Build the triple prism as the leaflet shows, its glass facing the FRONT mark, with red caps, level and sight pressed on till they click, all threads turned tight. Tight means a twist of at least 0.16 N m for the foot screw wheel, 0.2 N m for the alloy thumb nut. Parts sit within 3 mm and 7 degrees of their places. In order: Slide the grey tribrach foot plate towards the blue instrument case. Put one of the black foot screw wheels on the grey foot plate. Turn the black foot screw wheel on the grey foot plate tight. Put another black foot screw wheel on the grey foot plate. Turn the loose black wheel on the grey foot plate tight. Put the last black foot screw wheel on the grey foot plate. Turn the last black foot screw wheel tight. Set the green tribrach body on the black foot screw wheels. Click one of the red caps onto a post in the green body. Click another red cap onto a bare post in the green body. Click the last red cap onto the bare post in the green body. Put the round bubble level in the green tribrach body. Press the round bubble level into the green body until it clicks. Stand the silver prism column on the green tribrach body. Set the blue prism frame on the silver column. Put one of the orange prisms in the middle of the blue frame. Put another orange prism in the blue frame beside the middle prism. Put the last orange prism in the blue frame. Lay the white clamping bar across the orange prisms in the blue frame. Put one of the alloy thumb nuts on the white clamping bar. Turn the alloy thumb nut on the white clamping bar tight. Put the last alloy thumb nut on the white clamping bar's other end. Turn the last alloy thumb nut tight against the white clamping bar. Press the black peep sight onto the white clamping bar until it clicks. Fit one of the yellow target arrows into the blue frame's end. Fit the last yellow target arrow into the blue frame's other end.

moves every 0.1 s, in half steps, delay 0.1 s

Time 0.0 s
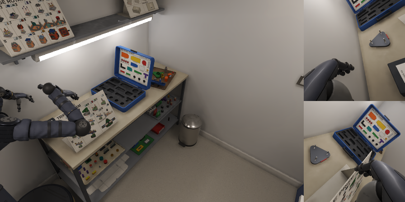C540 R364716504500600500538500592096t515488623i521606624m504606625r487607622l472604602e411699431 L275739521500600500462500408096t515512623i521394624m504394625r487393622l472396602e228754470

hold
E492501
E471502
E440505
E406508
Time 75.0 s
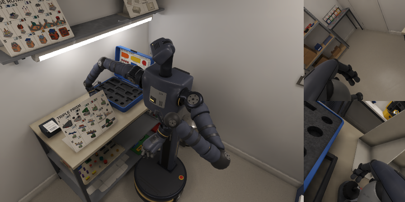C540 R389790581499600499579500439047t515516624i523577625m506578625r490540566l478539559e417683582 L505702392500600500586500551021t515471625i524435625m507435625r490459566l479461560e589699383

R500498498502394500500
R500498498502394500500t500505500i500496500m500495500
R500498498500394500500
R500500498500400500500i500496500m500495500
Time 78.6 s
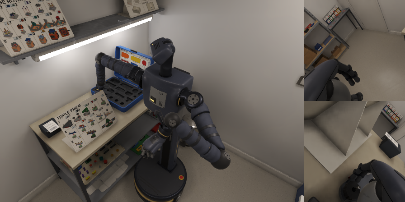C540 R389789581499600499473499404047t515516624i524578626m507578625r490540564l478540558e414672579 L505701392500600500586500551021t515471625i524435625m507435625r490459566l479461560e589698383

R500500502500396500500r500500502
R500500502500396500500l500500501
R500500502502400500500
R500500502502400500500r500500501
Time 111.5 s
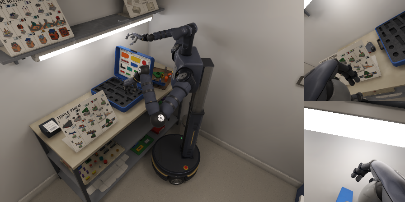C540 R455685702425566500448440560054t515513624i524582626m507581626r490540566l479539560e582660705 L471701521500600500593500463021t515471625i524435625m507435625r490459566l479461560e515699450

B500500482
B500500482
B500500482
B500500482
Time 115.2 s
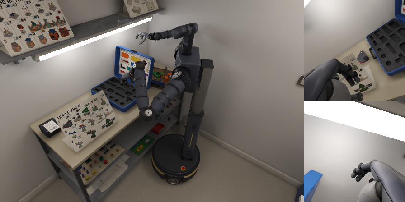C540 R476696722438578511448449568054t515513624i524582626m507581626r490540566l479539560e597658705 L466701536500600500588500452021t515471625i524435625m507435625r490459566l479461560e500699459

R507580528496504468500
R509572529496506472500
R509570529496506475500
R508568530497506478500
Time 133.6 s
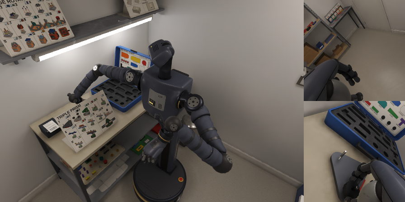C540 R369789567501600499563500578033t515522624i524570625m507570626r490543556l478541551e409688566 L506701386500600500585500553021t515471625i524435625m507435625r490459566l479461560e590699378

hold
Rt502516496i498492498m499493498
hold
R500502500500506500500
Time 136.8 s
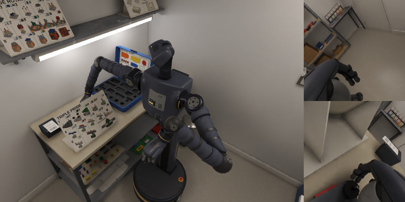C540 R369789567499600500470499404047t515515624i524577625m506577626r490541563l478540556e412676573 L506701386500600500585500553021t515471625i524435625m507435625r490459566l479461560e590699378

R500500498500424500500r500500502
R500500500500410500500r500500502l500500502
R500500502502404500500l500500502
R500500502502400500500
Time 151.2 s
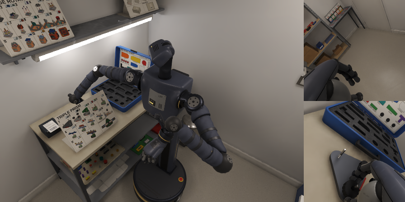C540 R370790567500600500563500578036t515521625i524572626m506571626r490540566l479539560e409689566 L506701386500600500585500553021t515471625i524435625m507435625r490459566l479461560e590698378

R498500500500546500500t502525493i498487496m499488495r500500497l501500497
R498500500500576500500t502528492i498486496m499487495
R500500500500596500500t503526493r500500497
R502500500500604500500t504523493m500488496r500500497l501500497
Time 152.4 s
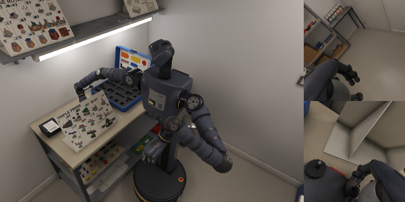C540 R369790567500600500546500411033t514522624i524570625m506570625r491540558l479540552e413696570 L506701386500600500585500553021t515471625i524435625m507435625r490459566l479461560e590698378

R502500498498594502500t503514497l500501499
R502500498500588502500t503516497r499501499
R504500500500576500500t503519496i499492498m500493498r500501499
R504500500500556500500t502509498i499496499m500497499
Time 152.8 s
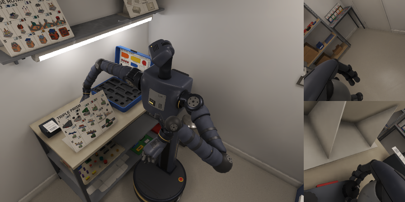C540 R369790567499600500474499403032t514522624i524570625m506570625r490542557l478541551e412678573 L506701386500600500585500553021t515471625i524435625m507435625r490459566l479461560e590698378

R504500500500534500500t500499500i500499500m500499500r500499501
R504500500500516500500t500498500i500501500m500501500r500499501
Rt500497500i500503500m500502500
Rt501496500i500504500m500504500
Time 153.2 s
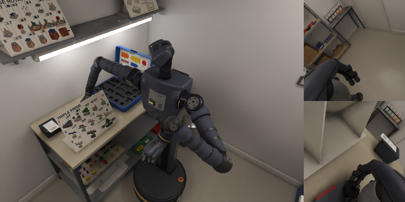C540 R369790567499600500459499409036t513520624i524571625m506571625r490541557l478541551e412675572 L506701385500600500585500553021t515471625i524435625m507435625r490459566l479461560e590698378

Rt501495500i500506500m500506500r500500502l500499502
Rt501497500m501506500l500499503
Rm501503500r500500505l501498504
R500498498500490500500i499501500l501499505
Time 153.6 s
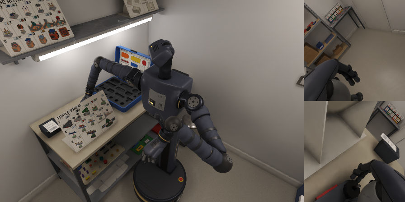C540 R370790567499600500459499409047t515516624i524577625m506578625r490541560l478540554e412675572 L506701386500600500585500553021t515471625i524435625m507435625r490459566l479461560e590698378

R498498498500464500500
R498500498500438500500r500500502l500500503
R500500500500420500500r500500502
R502500502500412500500r500500502l500500502
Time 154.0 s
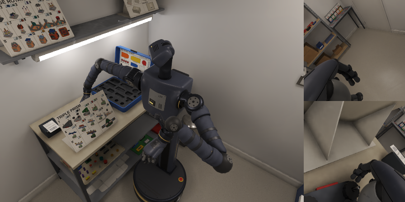C540 R369790566499600499499499400047t515516624i523577625m507578625r490541563l479539558e413682574 L506701386500600500585500553021t515471625i524435625m507435625r490459566l479461560e590698378

R502500504502410500500r500500502
R502502502502408500500r500500502
R500500500502400498500
R500500498502394498500
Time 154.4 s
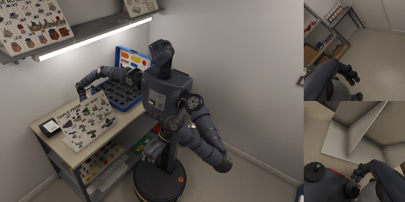C540 R370790567499600499555500416047t515516624i523577625m507578625r490541566l479539559e414694572 L506701386500600500585500553021t515471625i524435625m507435625r490459566l479461560e590698378

R500500498502390500500
R500498498502390500500
R500498500502388500500
R500498500502388500500t500505500i500495500m500495500
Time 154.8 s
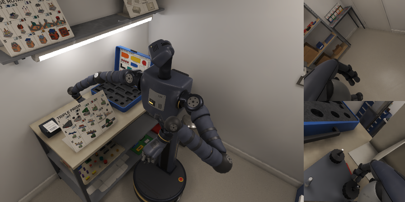C540 R370790567499600499600501492047t515516624i523577625m507578625r490541566l479539559e410700562 L506702385501600500585500553021t515471625i524435625m507435625r490459566l479461560e590698378

R500498500502390500500
R500500500502394500500m500495500
R500500498500406500500t500504500i500495500m500495500
R502500498500424500500
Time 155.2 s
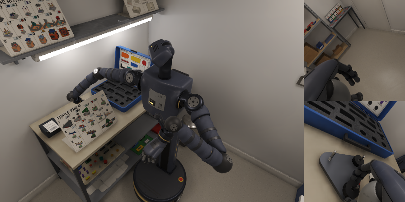C540 R369790567499600500582501558037t515520624i523573625m507573625r490541566l479539559e409694565 L506701386500600500585500553021t515471625i524435625m507435625r490459566l479461560e590698378

R502498500500458500500t500500501i500499500m500499500
R500500500500494500500t501515497i499493498m500493497r500500499l500500499
R498500500500534500500t502530491i499486497m499486495r500500497l501500497
R500500500500566500500t503533488i499485496m499485494
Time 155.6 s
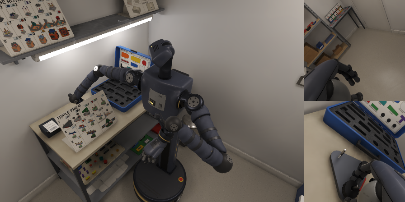C540 R369790567499600500571501570033t515523624i524570625m506570625r490541565l479539558e410690566 L506701386500600500585500553021t515471625i524435625m507435625r490459566l479461560e590698378

R500500500500590500500t503528491i499487497m499486495r500500497
R502500502500602500500t503526492r500500497l501500497
R502500502498608500500t503522494i498488497m500488496
R502500502498608500500t503519495i498490498m500490497r500500497
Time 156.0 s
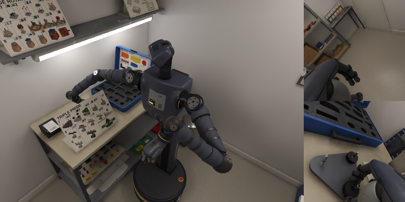C540 R369790567499600500600501506032t514523624i524570625m506570625r490540561l480539555e409699562 L506701385500600500585500553021t515471625i524435625m507435625r490459566l479461560e590698378

R502500500500608500500t503515497i498492499m500492498r500500497l500500498
R502500500500608500500t503513498i498494499m500493499l500500498
R502500502498608500500t503511498i499495499m500494499r500501497l500501498
R502500502498604500500t503510498i499497499m500496499
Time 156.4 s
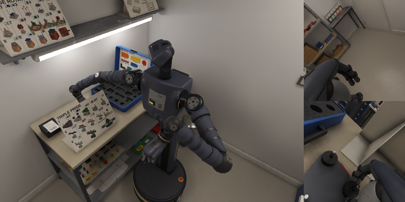C540 R369790567500600500574500433033t514521625i523569625m506570626r491540558l479539552e412700566 L506702385500600500585500553021t515471625i524435625m507435625r490459566l479461560e590698378

R502500502500600500500t503509498l500501499
R502500500500596500500r499502499l500501500
R502500500498594500500t503511498i499495499m500494498
R504500500498590500500t503516497i499493499m500492498l500501500
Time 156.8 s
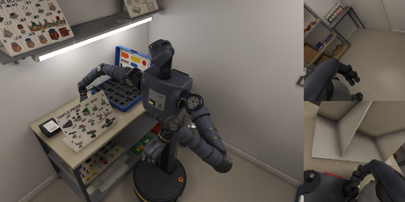C540 R369790567500600499512499401034t514521624i523570625m506570626r490542557l479541552e415686575 L506701386500600500585500553021t515471625i524435625m507435625r490459566l479461560e590698378

R504500500500580500500t503518496i499492498m500492497
R504500500502568500500t503515497i499494499m500493498
R504500500502546500500t501505499i500498499m500497499
R506500501502524500500t500499500i500501500m500501500
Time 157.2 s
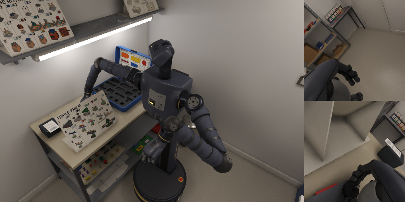C540 R369790567499600500463499407033t514522624i523570625m506570626r490543557l478541552e411675572 L506701385501600500585500553021t515471625i524435625m507435625r490459566l479461560e590698378

R504500500500510500500t500497500i500502500m500502500
Rt501496500i500503500m500503500
Rt500495500i500504500m500504500
R502500500t500496500i500505500m500506500r500499504l500498503
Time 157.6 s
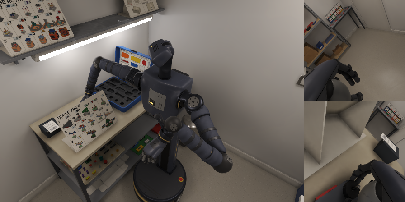C540 R370790567499600499459499409041t514518624i524573625m506574626r490543557l478541552e411675571 L506701386500600500585500553021t515471625i524435625m507435625r490459566l479461560e590698378

Rt500498500l500499503
Rm500502499r500499503l500499503
R500500500500482500500t501500500r500497504l501498503
R500500498500458500500r500498504l501498503
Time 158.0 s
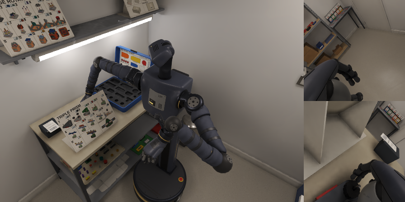C540 R370790567499600500460499408047t514516624i523577625m506578625r490541560l478540555e411675571 L506701386500600500585500553021t515471625i524435625m507435625r490459566l479461560e590698378

R500500500500438500500l501499503
R500500502500426500500r500500502
R500500502502420500500r500500502l500500501
R502500502502418500500l500500501e505570493
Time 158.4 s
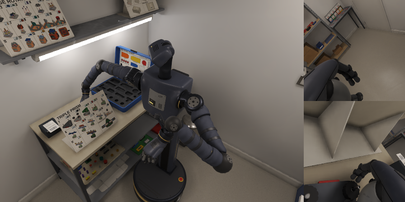C540 R370790567499600499515499401047t515516624i523577625m506578625r490539565l479538558e415686575 L506701386500600500585500553021t515471625i524435625m507435625r490459566l479461560e590698378

R502500502502412500500r500501501
R500502500502404500500r500501501l500501501
R502502500502398498500
R502500500502394498500t500502500i500498500m500499500
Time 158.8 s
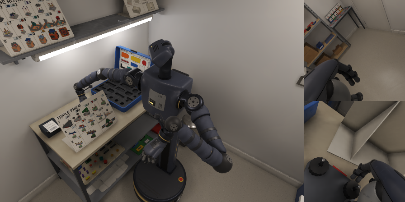C540 R370790567499600499574500433047t515516624i523577625m506578625r490540566l478539559e413701566 L506701386500600500585500553021t515471625i524435625m507435625r490459566l479461560e590699378

R500498500502394500500t500505500i500495500m500496500
R500498500502394500500
R500498500502402500500t500505500i500495500m500496500
R500500500502416500500t500499500i500496500m500496500
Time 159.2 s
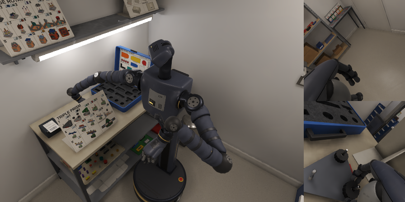C540 R370790567499600499600501503038t515520624i523572625m506574625r490540566l478539559e410699562 L506701385500600500585500553021t515471625i524435625m507435625r490459566l479461560e590699378

R500500500502446500500m500496500
Rt500503500i500499500m501500500
R500500500500518500500t501520496i499491498m500494498r500500498l501500498
R500500500500550500500t502529492i499487496m500490496r500500497
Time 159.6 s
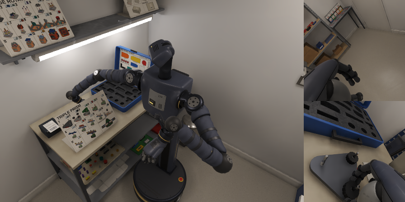C540 R369790567499600500598501521035t515521624i524570626m506571625r490540566l478539559e409697563 L506701385500600500585500553021t515471625i524435625m507435625r490459566l479461560e590699378

R502500500498574500500t502521494i499489497m499491497l501501497
R502500500498590500500t503522494i498487497m500490497r500500497
R504500500500598500500r500500497l501500498
R502500500500600500500t503523494m500489497l500500498
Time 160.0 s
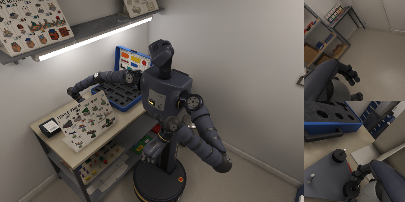C540 R370790567499600500592501460032t514522624i524569625m506570624r490540562l479540556e411702563 L506701386500600500585500553021t515471625i524435625m507435625r490459566l479461560e590699378

R502500502498600500500m499490497r500500497l500500498
R502500502498598500500t504523494i499489497m499491497l500500498
R502500502500588500500t504520496i499490498m500492498r500501497l500501498
R502500502500574500500t504516496i499491498m500493498r500500498l500500498
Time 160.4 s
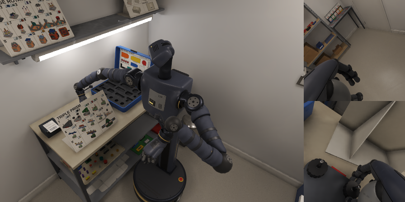C540 R370790567500600500544500410032t514523624i524569625m506570625r490540559l479540553e415694573 L506701386500600500585500553021t515471625i524435625m507435625r490459566l479461560e590699378

R502500502500550500500t502507499i499496499m500497499r500500499l501500500
R502500502500528500500t500499500i499500500m499500500r500500502l500500501
R502500502500512500500t500498500i500501500m500501500r500500502
Rt500497500i500502500m500502500l500500501
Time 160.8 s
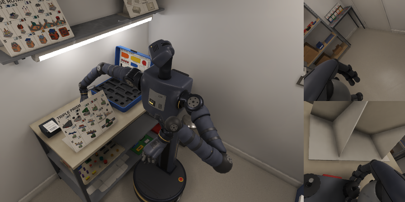C540 R370790567500600500519500402036t514521624i523571626m506572625r490540560l478540554e415688575 L506702385500600500585499553021t515471625i524435625m507435625r490459566l479461560e590699378

Rt500496500i500503500m500503500
Rt500495500i500507500m500505500r500500502l500500502
Rt501497500m500506500l500500502
Ri500503500m500503500r500499503
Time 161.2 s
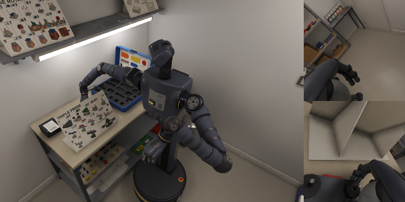C540 R370790568500600500519500402046t514516624i524577626m506577625r490540561l478540555e415688575 L506701386500600500585500553021t515471625i524435625m507435625r490459566l479461560e590699378

R500500498500486500500r500499503l500500502
R500500498500462502500r500500502
R498500498500436502500r500500502l500500502
R498500500500416500500
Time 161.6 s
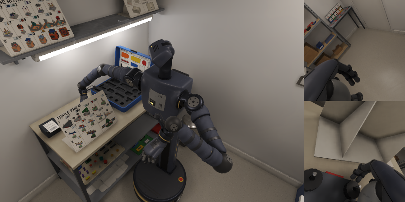C540 R370790567499600499544500410047t514516624i524577626m506578625r490540564l478540557e415694573 L506701386500600500585500553021t515471625i524435625m507435625r490459566l479461560e590699378

R500502500502404498500r500500502
R500502498502398498500l501499502
R498498498502394500500t500505500i500494499m501495500
R498498498502394500500
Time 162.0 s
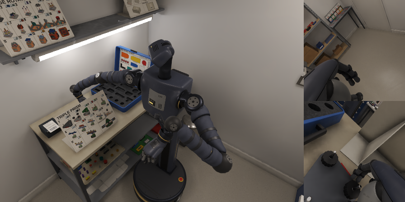C540 R369790567499600499593500463045t515517624i524576626m506577625r490540566l479539559e411703562 L506702385501600500585499553021t515471625i524435625m507435625r490459566l479461560e590699378

R500498500502400500500i500494500m500495500
R502500500502412500500t500504500i500496500m500495500
R500500500502436500500t500504500i500501500m500495500
R500500498500468500500t501500500i500499500m500499500
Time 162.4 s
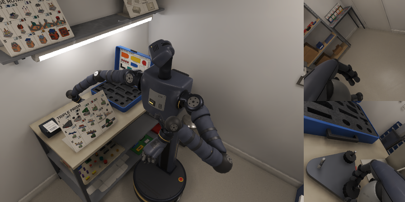C540 R369790567499600500597501526035t515521624i524571625m506571626r490540566l479539560e409698563 L506701386500600500585500553021t515471625i524435625m507435625r490459566l479461560e590699378

R500500498500512500500t501514497i499493499m500494498r500501499l500500499
R500500500500566500500t501528491i498484496m499487495r500500497l500500497
R500500500498602500500t501528491
R502500500498614500500t502528491m499486495r500500497
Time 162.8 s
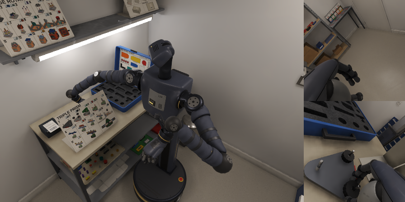C540 R369790567499600500599501488032t515524624i523570625m506571625r490540564l479539557e410701561 L506701386500600500585500553021t515471625i524435625m507435625r490459566l479461560e590699378

R502500500498602500500t503529490i499485496m500485494r500500497l501501498
R500500498500578500500t503531489r500500497l501501498
R500500500500564500500t503530490r500500497l501501498
R500500500498568500500t504528491i498487496m499486495r500500497l500500498
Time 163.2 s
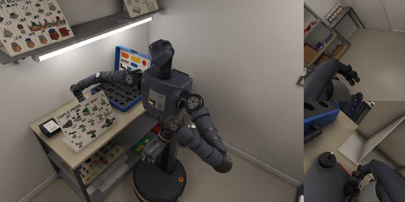C540 R370790567500600500573501431031t513524624i525569625m507571625r491540561l479540555e413702566 L506701386500600500585500553021t515471625i524435625m507435625r490459566l479461560e590699378

R500500500498570500500t505525492i497489497m499487495l500500498
R498500500500562500500t507522494i497490498m499488496r499501497l500500498
R498500498500546500500t509520495i498491498l500501498
R498500498500524502500t511519495m499488496
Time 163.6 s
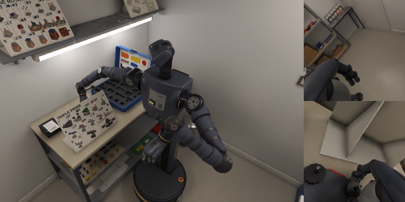C540 R370790568500600500540500408031t509524623i524568625m507572625r490540558l479540553e415696573 L506701386500600500585500553021t515471625i524435625m507435625r490459566l479461560e590699378

Rt512518496i498492498r500501499l500501499
Ri497493498m499489497r500502499l500501499
Rt512518496m499490497
R498500500500512500500
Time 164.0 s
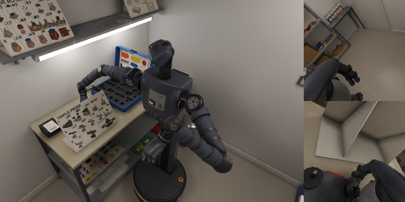C540 R370790567500600500534500406032t511523624i524568625m506571625r490542556l478542551e415692574 L506701386500600500585500553021t515471625i524435625m507435625r490459566l479461560e590699378

R498500500500530500500t512520495i498492498m499490497r500501499
R498500500500534500500t513521494i498491497m499489496
R500500500500522500500t513522494
Rt514522494m500488496
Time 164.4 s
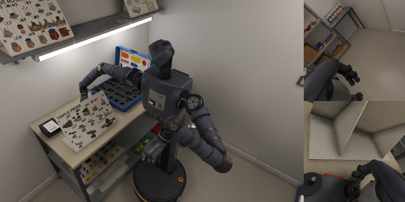C540 R370790567500600500518500402031t510523624i525567625m506571625r490543556l478542551e415688575 L506701386500600500585500553021t515471625i524435625m507435625r490459566l479461560e590699378

Rt515524493i497491498
Rt516525493
Rt509514497i498495499m499493498
Rt501501500i500499500m500499500
Rt500499500i500501500m500501500
Rt501498500i500503500m500503500
Rt501497500i500504500m500504500
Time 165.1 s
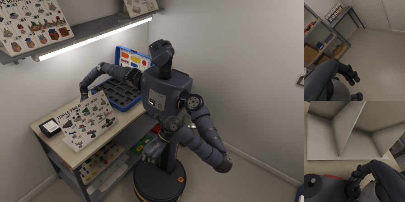C540 R370790567500600500517500401034t508522624i525568625m506572625r490543556l478542551e415688575 L506701386500600500585500553021t515471625i524435625m507435625r490459566l479461560e590699378

R500500500t503493500i500508500m500506500r500499502l500499501
Rt504494500i499507500m500504500r500498504l501498503
Rt504496500r500498507l501498506
Rt503499500i499502500l500499504
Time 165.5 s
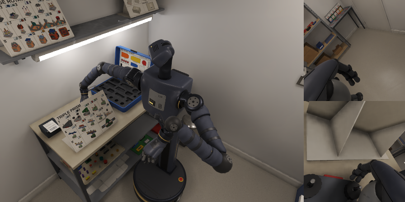C540 R370790567500600500516500401046t511516624i525576625m506578625r490542557l478541552e415687575 L506701386500600500585500553021t515471625i524435625m507435625r490459566l479461560e590699378

hold
Rt502500500i500501500r500500502l500500502
Rr500500502
Rr500500502
Rr500500502l500500502
R500492500
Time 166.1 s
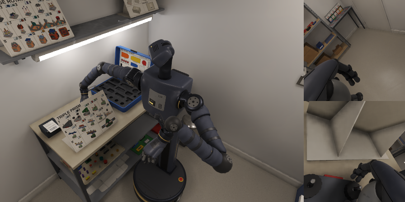C540 R370790567500600500516500401049t515515624i524578625m506578625r490541564l478540558e415687575 L506701386500600500585500553021t515471625i524435625m507435625r490459566l479461560e590699378

R500476500
R498464498498498496500r500500501l501499501
R497460496500498486500
R491458493503498478500i500501500m500501500
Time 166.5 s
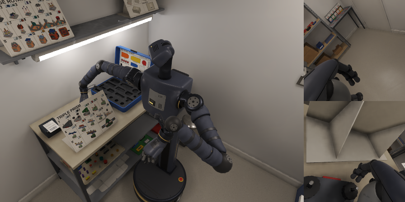C540 R370785567502600500517500401049t515515624i524578625m506578625r490540566l479539560e413683574 L506701386500600500585500553021t515471625i524435625m507435625r490459566l479461560e590699378

R482452486507500473500
R471444474514506471500
R458432463519510476500
R447424457522514487500
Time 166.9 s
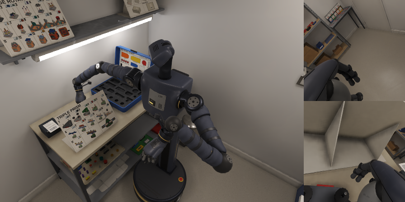C540 R366776564519598505516502401049t515515624i524579625m506579625r490540566l479539560e413686573 L506701386500600500585500553021t515471625i524435625m507435625r490459566l479461560e590699378

R445420457523516497500
R447422457520518504500
R452428460517516512500
R461436459512514516500
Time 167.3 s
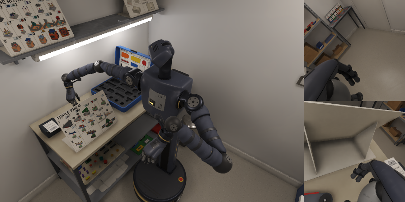C540 R354757554524595518503518402049t515515624i524579625m506579625r490540566l479539560e411678571 L506702385501600500585500553021t515471625i524435625m507435625r490459566l479461560e590699378

R467442456506512517500
R470442446498510520500
R474436432489508525500e513438510
R479432427478510530500
